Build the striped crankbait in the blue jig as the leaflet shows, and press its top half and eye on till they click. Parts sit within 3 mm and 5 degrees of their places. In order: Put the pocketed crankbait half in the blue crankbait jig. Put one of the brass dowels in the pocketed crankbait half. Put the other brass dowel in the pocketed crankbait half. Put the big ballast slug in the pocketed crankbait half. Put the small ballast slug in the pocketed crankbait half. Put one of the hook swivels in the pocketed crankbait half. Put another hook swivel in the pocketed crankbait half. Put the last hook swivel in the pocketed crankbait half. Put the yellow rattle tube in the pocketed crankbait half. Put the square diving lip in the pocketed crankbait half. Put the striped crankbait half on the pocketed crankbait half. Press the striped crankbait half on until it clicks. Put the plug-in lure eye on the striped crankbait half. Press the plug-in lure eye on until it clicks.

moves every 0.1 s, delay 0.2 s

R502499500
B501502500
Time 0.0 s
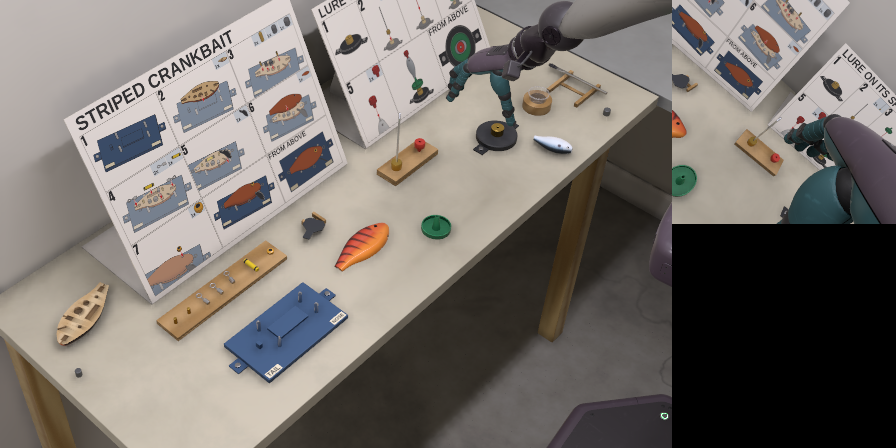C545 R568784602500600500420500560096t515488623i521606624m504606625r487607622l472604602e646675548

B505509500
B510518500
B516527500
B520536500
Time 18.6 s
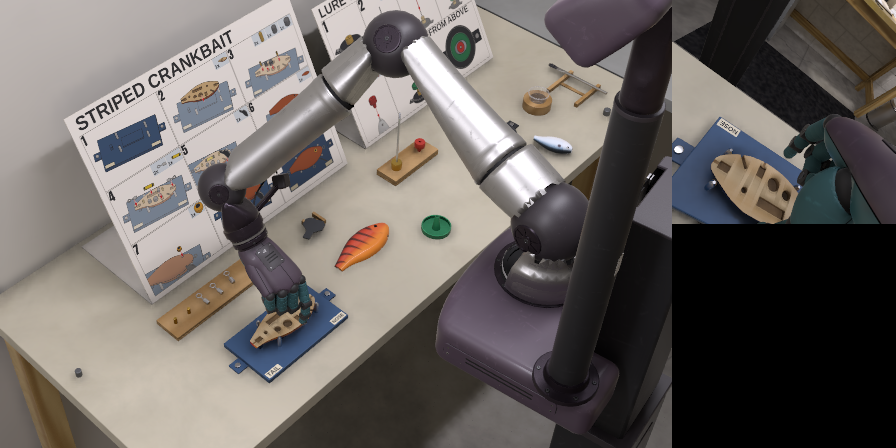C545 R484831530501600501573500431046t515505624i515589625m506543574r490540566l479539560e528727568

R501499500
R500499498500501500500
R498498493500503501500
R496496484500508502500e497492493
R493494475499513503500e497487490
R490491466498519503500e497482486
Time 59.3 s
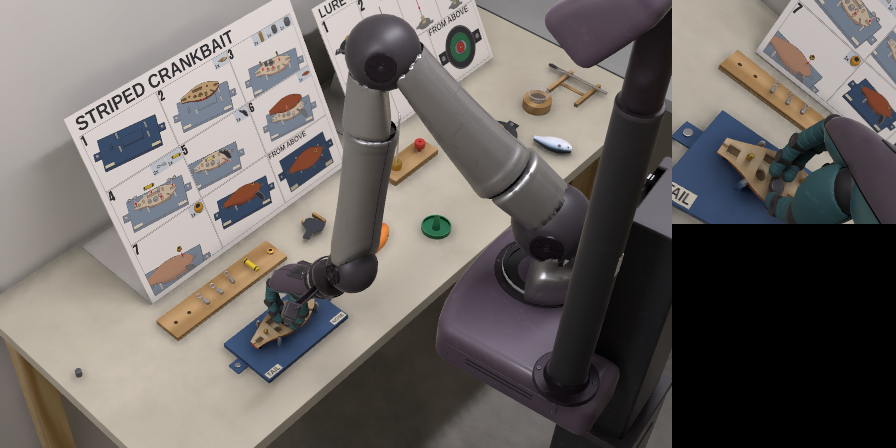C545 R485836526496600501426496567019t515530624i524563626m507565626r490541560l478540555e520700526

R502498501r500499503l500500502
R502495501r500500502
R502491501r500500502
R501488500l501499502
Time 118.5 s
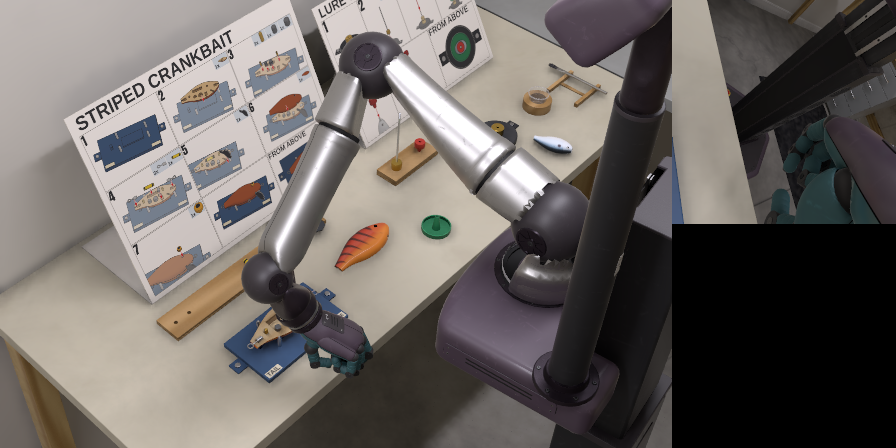C545 R507837498497599488599502488008t517530606i518564608m506543574r490541566l479539560e519730561

R493489457504564487500e502479489
R485488461505567485500e503477488
R476489465506570483500e503478487
R468490472507574481500e503479486
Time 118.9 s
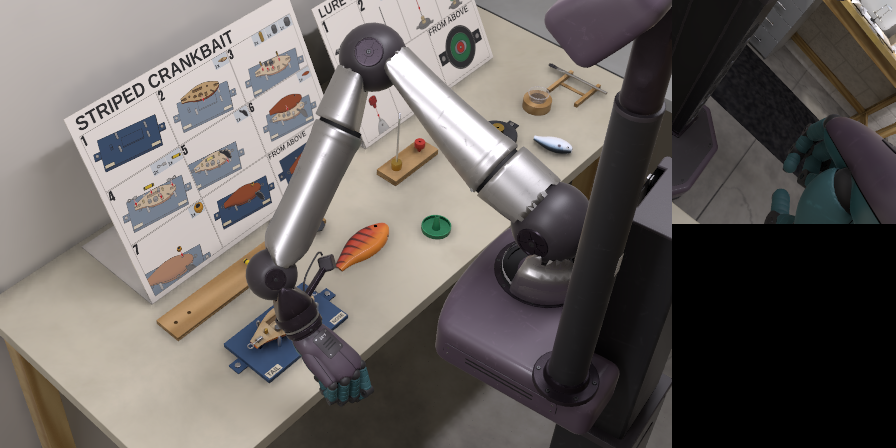C545 R506834484504600492569492428008t517530606i518564608m506543574r490541566l479539560e519723557

R460492480507577480500e505477487
R453493490507578479500e505477486
R448493500506578480500e507476486
R446492510506577483500e509475485
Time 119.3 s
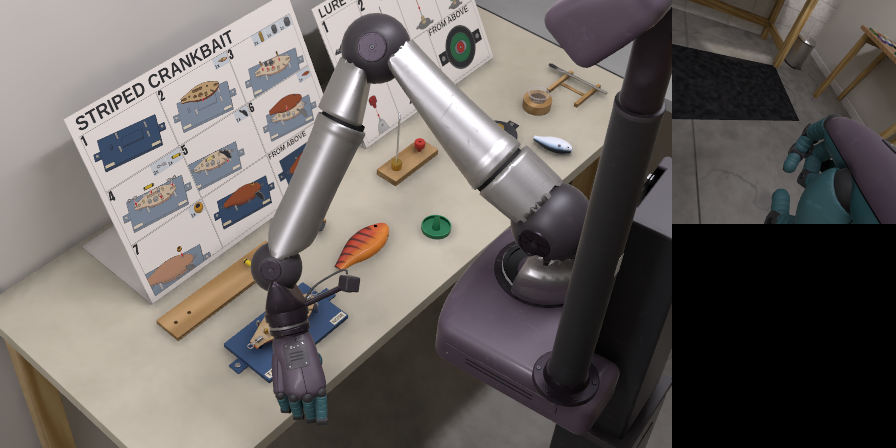C545 R495831476519598491494492400008t517530606i518564608m506543574r490541566l479539560e520716552

R447491521506575486500e511473484
R450490531506573488500e512473484
R455490542506573489500e514473484
R463490552505572490500e514474483
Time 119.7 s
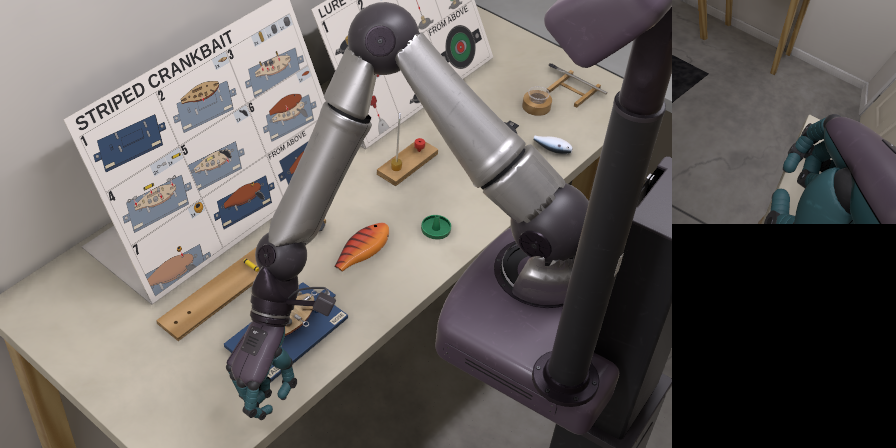C545 R479828480525594479423506437008t517530606i518564608m506543574r490541566l479539560e523708547

R472490559505572491500e515475483
R483490565506570491500e515475482
R495489568506569491500e515476482
R507488569507567491500e516477482
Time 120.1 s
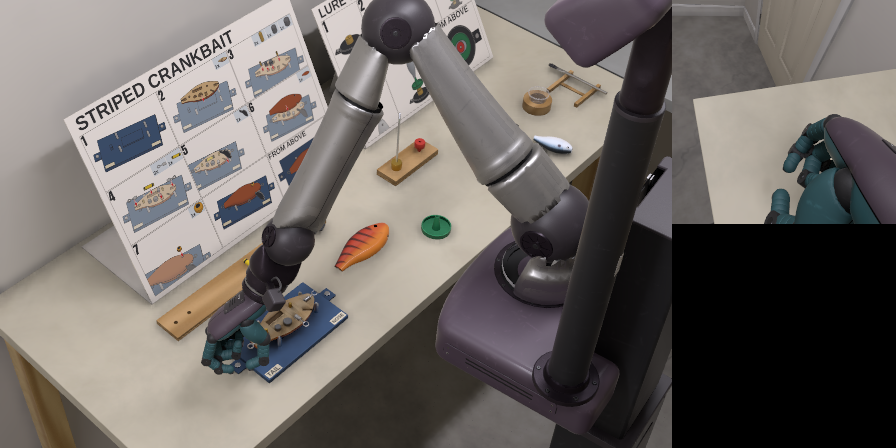C545 R467826497514594468402518510008t517530606i518564608m506543574r490541566l479539560e527700542

R518487567507566492500e516479482
R528486563507563492500e516480482
R536485557507561492500e516482482
R543485550507557492500e516483484
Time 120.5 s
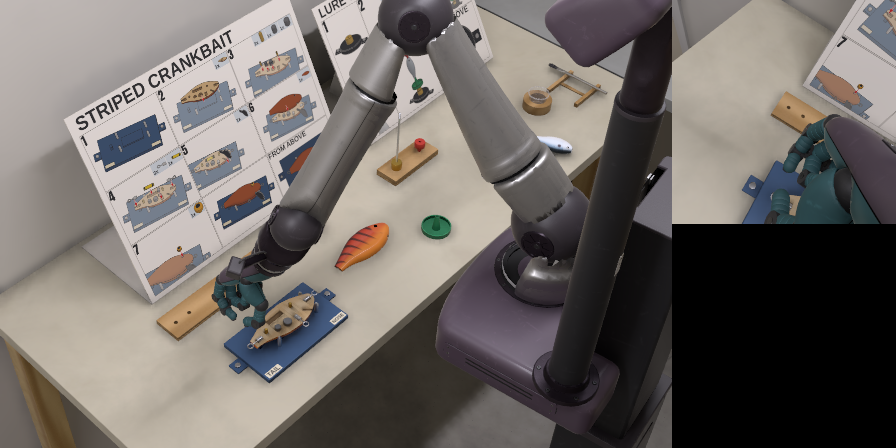C545 R470822518499595469436523573008t517530606i518564608m506543574r490541566l479539560e533692537

R548484542507554493500e515485485
R551484535506551493500e515486486
R552483528506547493500e514487487
R552484521506544492500e513489489
